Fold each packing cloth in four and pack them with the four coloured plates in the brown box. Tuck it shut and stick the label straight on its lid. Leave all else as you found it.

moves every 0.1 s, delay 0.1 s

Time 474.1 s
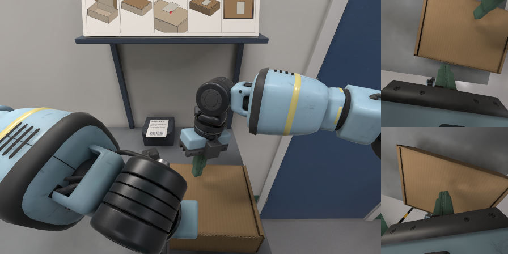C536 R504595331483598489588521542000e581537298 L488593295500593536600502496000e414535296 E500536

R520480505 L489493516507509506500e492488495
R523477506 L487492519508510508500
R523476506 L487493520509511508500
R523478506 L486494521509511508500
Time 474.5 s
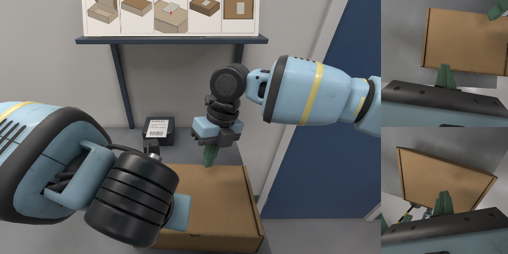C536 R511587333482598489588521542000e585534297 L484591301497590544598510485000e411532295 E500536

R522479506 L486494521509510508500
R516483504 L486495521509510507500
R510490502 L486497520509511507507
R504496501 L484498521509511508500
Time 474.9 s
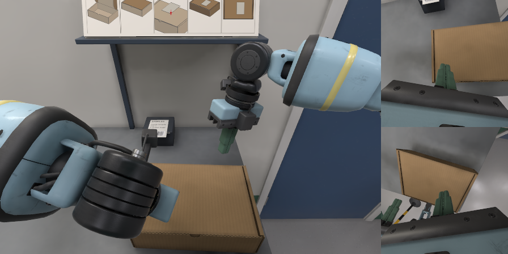C536 R520579335482598489588521542000e591531294 L478588311495583556593524472000e405529292 E500536

L483498522509510508505
R500500500 L483499522509510508500e482498491
Re500497499 L482500522508511508503e481497489
L482499523508511508500
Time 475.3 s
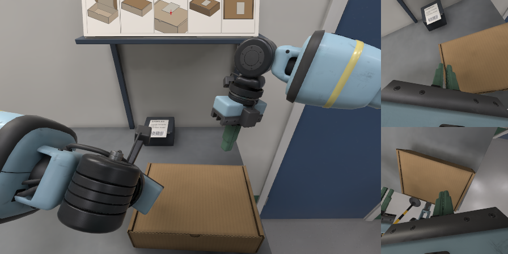C536 R521577335482598489588521542000e591531294 L471588320496574568584539462008e398529289 E500536

L482499523509510507503
L483501522509510507500
L484501523509511508504
L486500523509511508500
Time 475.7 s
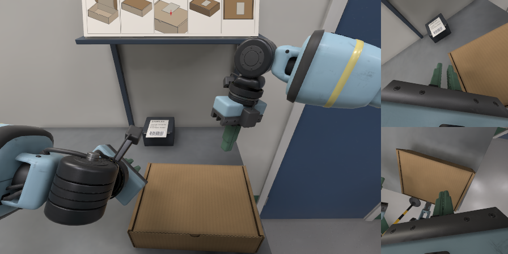C536 R521578335482598489588521542000e591530294 L463588330500564577571554455014e389530283 E500536

L488500521509510507503e486503490
L491501520509510507500e489501492
L494501520509510508500
L496501520509511508500
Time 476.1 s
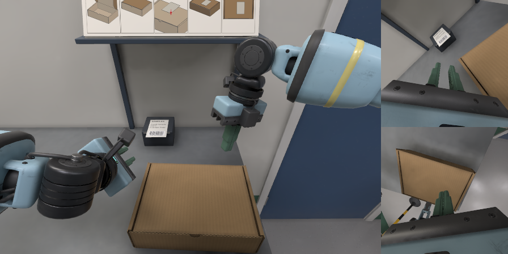C536 R521577335482598489588521542000e591530294 L458588341507552585555569453021e383531279 E500536

L496502519508511507500
L496504519508510507500
L497504518509510507504
L498506518509511508500
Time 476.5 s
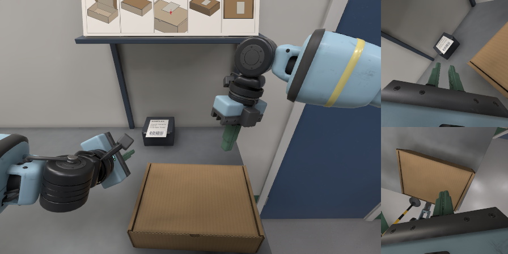C536 R521577335482598489588521542000e591530294 L456589349515542589539581455021e380535277 E500536

L498506517509511508500
L498507516509511507500
L498507516509510507503e494517497
L498508515509510508500
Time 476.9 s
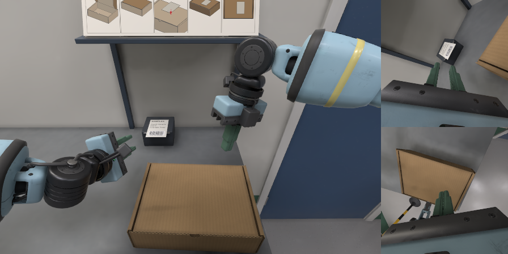C536 R521577335482598489588521542000e591530294 L455592357526532591522590462028e378540276 E500536

L498509515509511508500
L499509514508511507500
L500509512508509506500
L500507509506507505500
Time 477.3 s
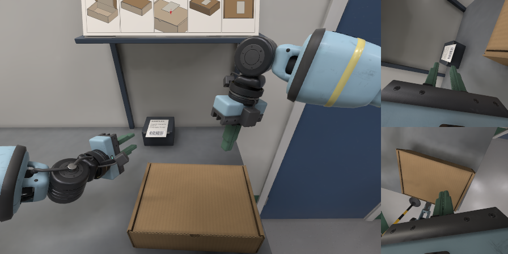C536 R521577335482598489588521542000e591530294 L455595362536525590507595470028e377545276 E500536

L499505505503504504503
L499502502502502502500
hold
hold
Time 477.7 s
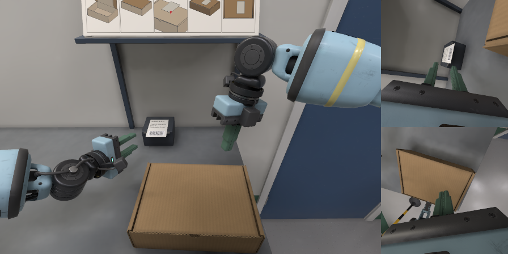C536 R521577335482598489588521542000e591530294 L454597365541522589500597476031e377548276 E500536

hold
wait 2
L502504503501500500500
L504508507502500500497
L507514513504500500500
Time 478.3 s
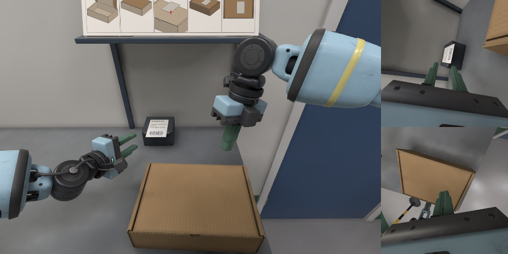C536 R521577335482598489588521542000e591530294 L455599366541521589500597477031e378550277 E500536

L510517519505500500497
L512518522506500500500e521521515
L513514524506500500500e524519516
L514510525505500500500e524516515
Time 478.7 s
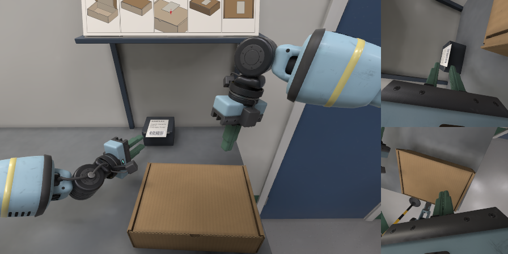C536 R521577335482598489588521542000e591530294 L459606374541514590500599485025e387559283 E500536

L513508525503500500497e523514514
L510504520502500500500e518509510
L506502513
L503500505
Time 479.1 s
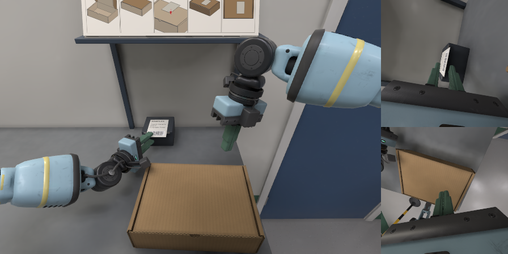C536 R521577335482598489588521542000e591530294 L464608384542509590500599490022e394563287 E500536

hold
L500500500
hold
L500500500500500500497
L501500502500500500497
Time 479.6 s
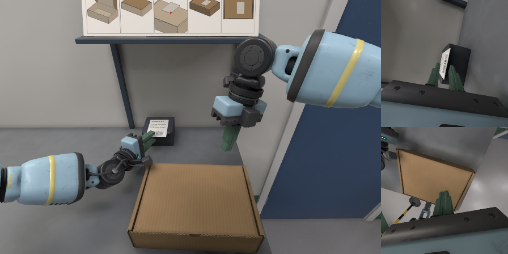C536 R521577335482598489588521542000e591530294 L465609384541510590500599490022e395564288 E500536

L502500504
L502501504
L502501504500500500497
L502500504
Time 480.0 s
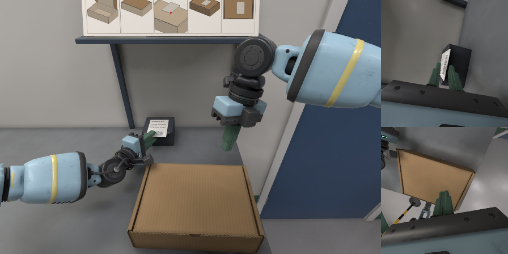C536 R521577335482598489588521542000e591530294 L465609386541510590500599490019e396564288 E500536

L502500504
hold
hold
L500500500500500500494
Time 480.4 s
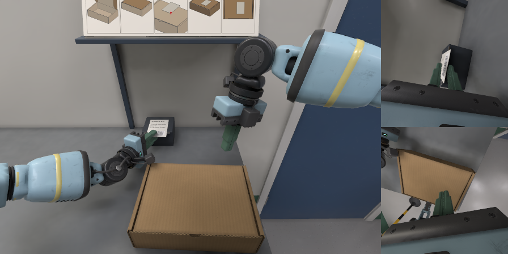C536 R521577335482598489588521542000e591530294 L466609387541510591500599490016e397564289 E500536

hold
L500500500500500500497
hold
L500500500500500500497
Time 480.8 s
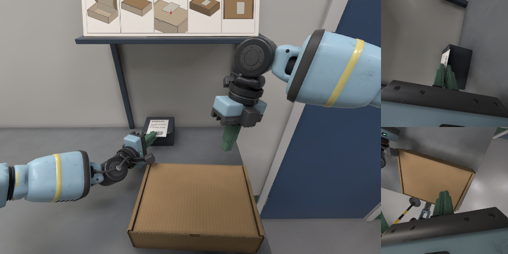C536 R521577335482598489588521542000e591530294 L466609387541510591500599490004e397564289 E500536

hold
hold
hold
L500499500
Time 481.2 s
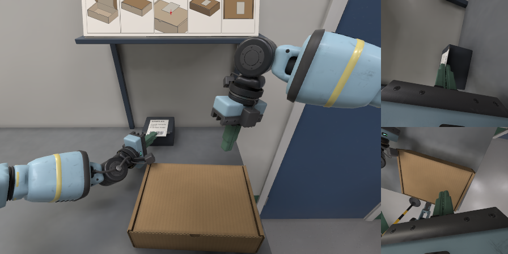C536 R521577335482598489588521542000e591530294 L466609387541509591500599490000e397565289 E500536

L500498501498500500500
L500496501496500500500
L500493502495500500500
L500493502494500500500
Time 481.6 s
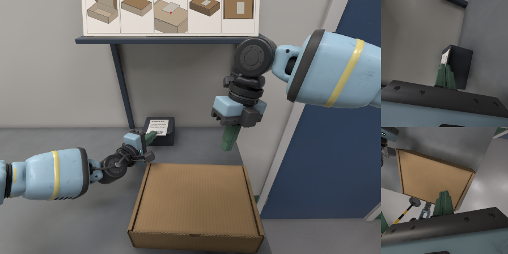C536 R521577335482598489588521542000e591530294 L466608387541513590500599486000e397563289 E500536

L500493502494500500500
L500494503494500500500
L500493502494500500500
L500493502494500500500
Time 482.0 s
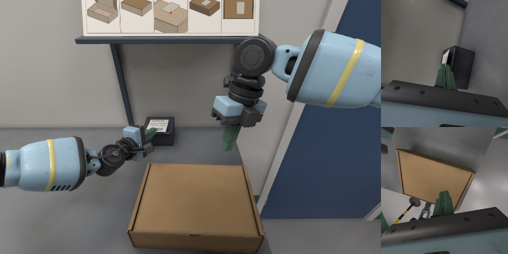C536 R521577335482598489588521542000e591530294 L466604388541522588500597476000e396555290 E500536

L500493502494500500500
L500496502496500500500
L501497501498500500500
hold
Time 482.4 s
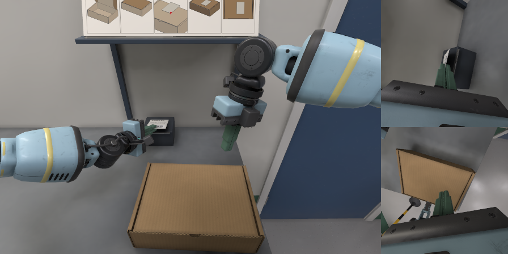C536 R521577335482598489588521542000e591530294 L466602389541527587501596470000e397551291 E500536

L500499500
hold
hold
L500498502499500500500
L500496503
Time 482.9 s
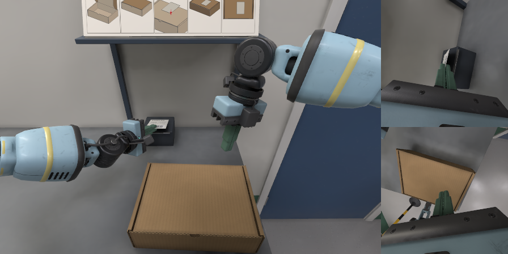C536 R521577335482598489588521542000e591530294 L466602389541527587500595470000e397550291 E500536

L500492503
L500490503499500500500
L500488503
L500488502
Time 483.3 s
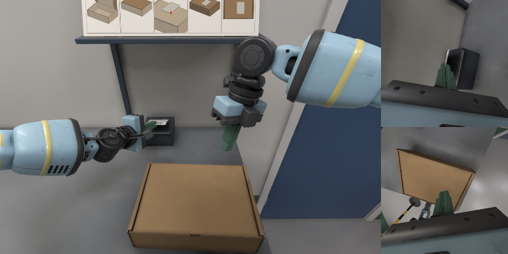C536 R521577335482598489588521542000e591530294 L466598391542528586501595469000e398547291 E500536

L500487500501500500500
L500486499
L500487498501500500500e499488499
L501487497502500500500
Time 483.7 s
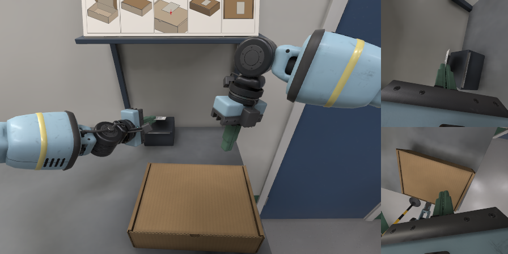C536 R521577335482598489588521542000e591530294 L466593391541528587501595469000e397543291 E500536

L501491497
L500494499
hold
L501499500
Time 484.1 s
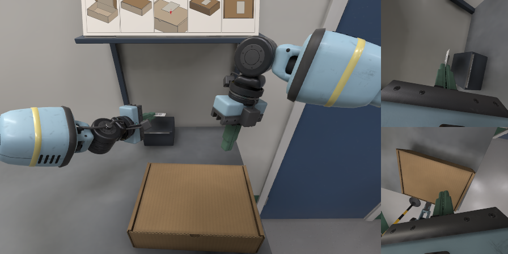C536 R521577335482598489588521542000e591530294 L466589390541526587500596471000e397540290 E500536

hold
hold
L500500494
L502499487501501500500
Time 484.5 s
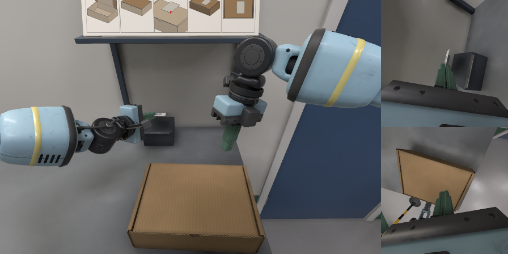C536 R521577335482598489588521542000e591530294 L467589389541526587501596471000e397540290 E500536

L504498476
L506497468501500500500e489490492
L509496463501500500500e490489492
L511497462e491493493
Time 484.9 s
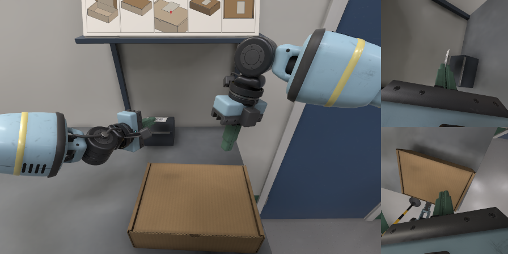C536 R521577335482598489588521542000e591530294 L469588378542525587500596472000e393537287 E500536

L511499462501501500500e489502493
L511499463e490506494
L512499464501501500500e494504496
L514498464502500500500e498501499
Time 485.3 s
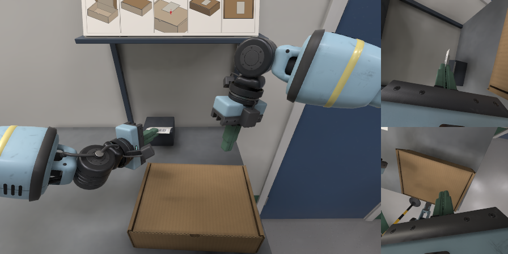C536 R521577335482598489588521542000e591530294 L474587361543524587500596474000e389537284 E500536

L516500464e502502502
L518501466501501500500e507502505
L520499467
L522501467501501500500
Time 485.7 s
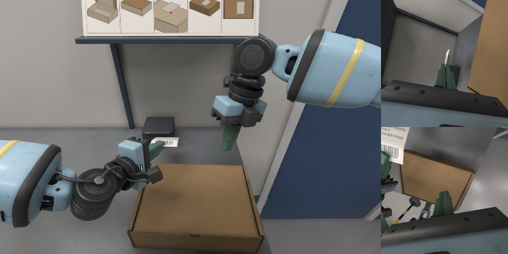C536 R521577335482598489588521542000e591530294 L482586344543522587500597476000e390537286 E500536

L524500467
L524500468501500500500e524504514
L524500468502500500500
L524501468
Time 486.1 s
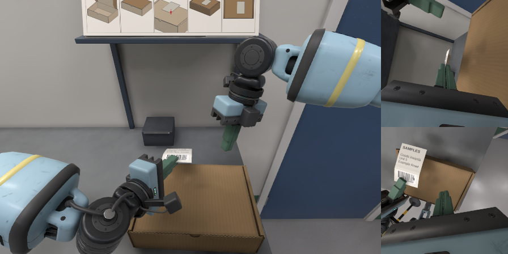C536 R521577335482598489588521542000e591530294 L492586330544520588500597478000e400540291 E500536

L525502468501501500500e531510514
L525504468e534510514
L522507471
L518511477501500500500
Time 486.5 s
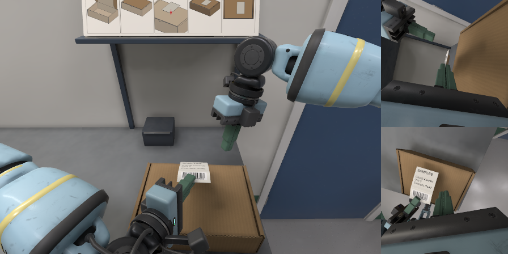C536 R521577335482598489588521542000e591530294 L502588317545520587499598478000e410544296 E500536

L512513486
L506513493501500500500
L502508497
hold
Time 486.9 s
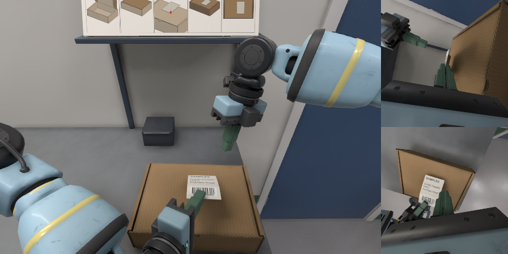C536 R521577335482598489588521542000e591530294 L506593312544518588499598480000e419551299 E500536

hold
R499501499500501499500 L500502500
R497503498500503499509 L500503500
R493506496501505497500 L500505500
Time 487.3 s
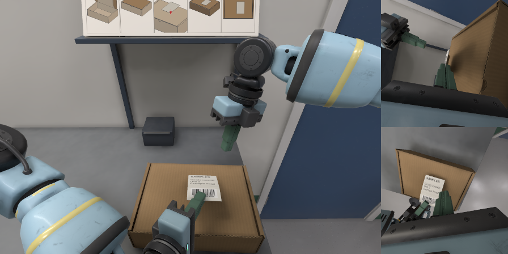C536 R521577335483598489589520541000e591530294 L506593312544518588500598480000e420552299 E500536

R491509495501507496513 L500508500e503503500
R489511494501509495500 L499509500499500500500
R489514494501510495506 L500508499
R489516494501509495500 L500508498498500500500
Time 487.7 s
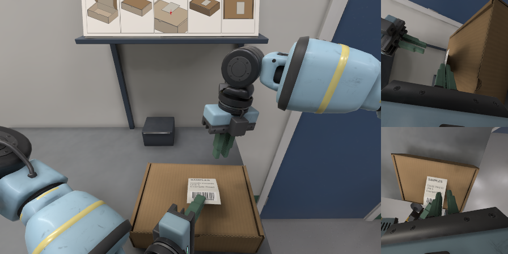C536 R516583332489599493595513529019e587530295 L506597312544519588500598479000e420554299 E500536

R489517494501509495505 L500507498497500500500
R489518494501510495500e488499503 L500506498497500500500
R489519494501510496504 L500506499497500500500
R489520495502509496500 L500505499497500500500
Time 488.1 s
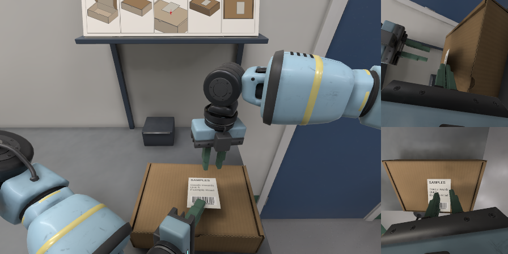C536 R512590330495600495598506516028e583530296 L506600311545522587500597475000e420556299 E500536

R490522496501508496500 L500504500497500500500
R491517497501506497500 L500503500
R495511499501504498500 L499501500498500500500
R498505499
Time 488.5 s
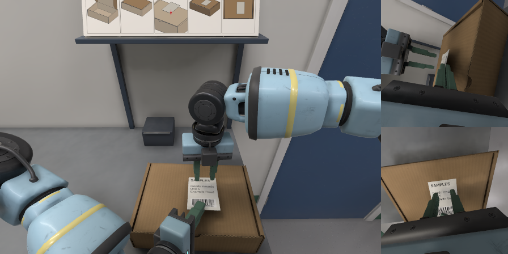C536 R508597329500600497600500506028e578532298 L506601311544525586500596472000e420556298 E500536

R500502500500501500503 L500500500
R500500500
hold
hold
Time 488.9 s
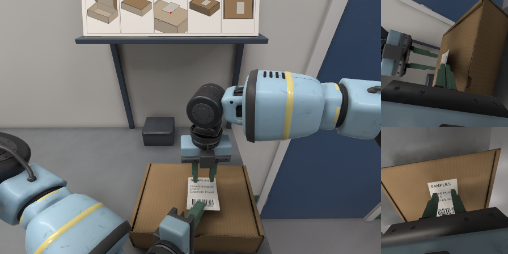C536 R507598329500600497600500504031e577533298 L506601311545526586500596471000e419556298 E500536

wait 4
R500499499
hold
R500500500
hold
hold
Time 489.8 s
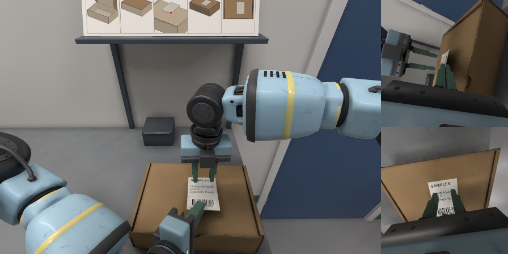C536 R507598328500600497600500504031e577532298 L506601311545526586500596471000e419556298 E500536

R500502500
R500503500
R500506500501501500500
R500509501
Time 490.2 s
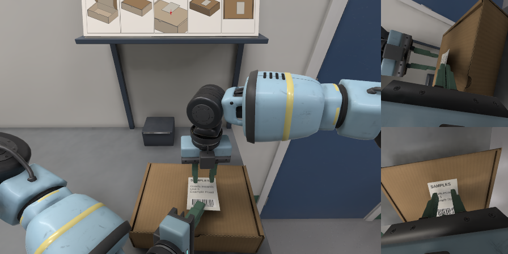C536 R507599329500600497600500504031e577533298 L506601311545526586500596471000e419556298 E500536

R500510501501501500500 L500501500
R500510501e500501500
R500510500 L500501500
R500508500
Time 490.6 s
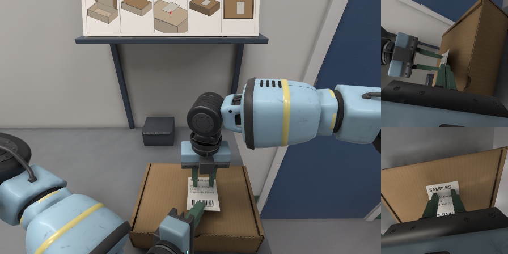C536 R507604329500600499600500503031e577534299 L506602311544526586500596471000e419556298 E500536

R500506500
R500505500 L500501500499500501500
hold
R500505501 L501500500500500500500
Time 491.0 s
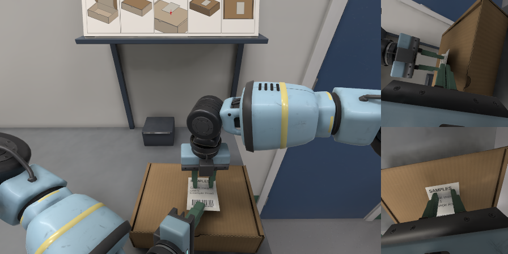C536 R507605329500600499600500503031e577535299 L506602311544527585499595470000e419556298 E500536

hold
hold
L500498500500500500514
L500497500
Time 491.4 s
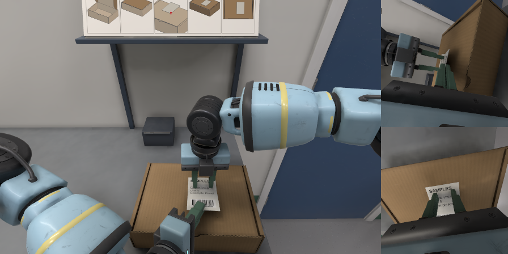C536 R507605329500600499600500503031e577535299 L506602311544527586499596470000e419556298 E500536

L500497500
L500499499e502496501
L500499495501500500500
L499499491502500500500
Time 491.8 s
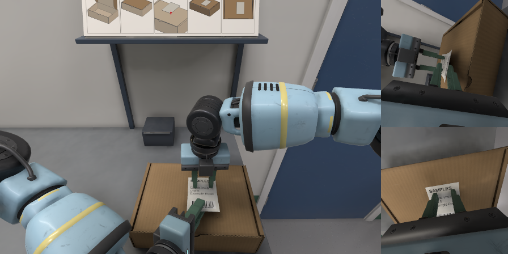C536 R507605329500600499600500503031e577535299 L506601310544526586499596471014e419556299 E500536

L496498488504501500500
L492495489505501500503
L487490494506501499500e489502497
L483485501506501499500e476500494
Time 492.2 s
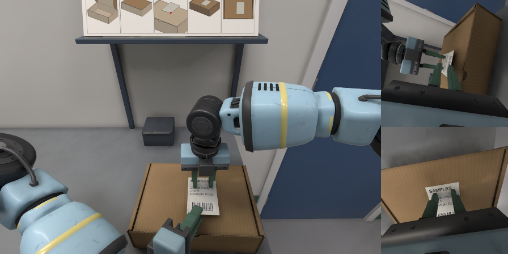C536 R507605329500600499600500503031e576535299 L504599305545521587499597477017e420557299 E500536

L482485508505502500500e469493493
L482488512503503499500e468484492
L483491516501504499500e466481489
L482492519501504499504e462486485
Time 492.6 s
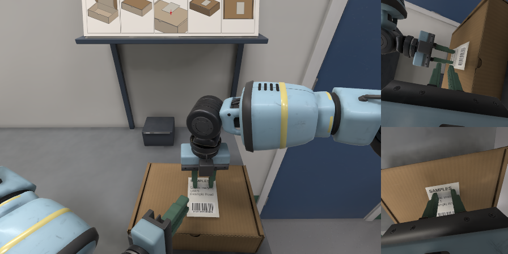C536 R507605329500600499600500503031e577535299 L496593309549515586500599483017e409554296 E500536

L482493518501503499500e461494482
L482494518500503500507e463497479
L483494518500503500500e466495479
L482495518499502499503e470496479
